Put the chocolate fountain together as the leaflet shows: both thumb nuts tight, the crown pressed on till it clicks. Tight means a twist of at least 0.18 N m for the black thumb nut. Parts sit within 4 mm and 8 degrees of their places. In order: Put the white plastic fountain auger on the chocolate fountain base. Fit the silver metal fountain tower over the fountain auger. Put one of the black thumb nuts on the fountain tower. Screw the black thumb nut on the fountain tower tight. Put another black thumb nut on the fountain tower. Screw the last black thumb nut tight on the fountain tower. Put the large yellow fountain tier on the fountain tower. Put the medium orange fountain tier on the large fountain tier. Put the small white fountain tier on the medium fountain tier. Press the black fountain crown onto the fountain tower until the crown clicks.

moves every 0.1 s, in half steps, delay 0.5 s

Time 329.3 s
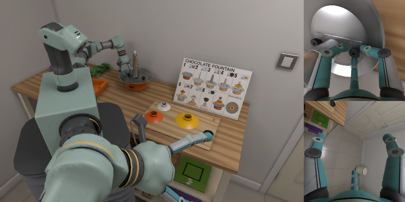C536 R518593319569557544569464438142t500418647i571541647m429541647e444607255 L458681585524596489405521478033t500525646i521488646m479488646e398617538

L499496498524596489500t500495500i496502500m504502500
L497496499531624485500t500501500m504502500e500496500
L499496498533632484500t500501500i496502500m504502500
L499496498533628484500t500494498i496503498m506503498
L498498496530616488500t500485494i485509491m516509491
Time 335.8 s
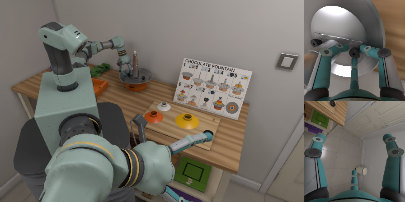C536 R518593319569557544569464438142t500418647i571541647m429541647e444607255 L458681585524596489404522482029t500522646i519489646m480489646e399617538

L500494500531616485500i483518487m527508485
L500494500520580491500i485521487m529506484
L498494496511542494500t500483491i486525486m528502485
Li487528486m528499486
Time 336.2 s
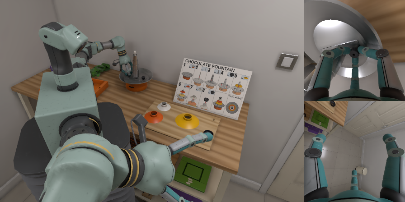C536 R518593319569557544569464438142t500418647i571541647m429541647e444607255 L458681584524597489415526545020t500518645i512488644m482495645e399617538

Li488529486m528498486
hold
L498494496t500487494i489522489m523501489
Lt500495498i496507497m507500497
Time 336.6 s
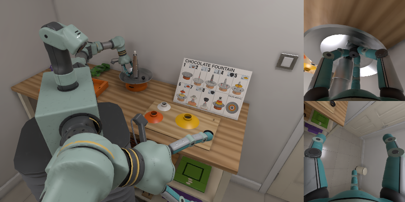C536 R518593320569557544569464438142t500418647i571541647m429541647e444607255 L459681585523597489451521585020t500517644i509484644m483499644e399618538

Lt500501500i500499500m499500500
Lt500502500i502499500m498499500
Lt500503500i503499500m498498500
Lt500503500i503499500
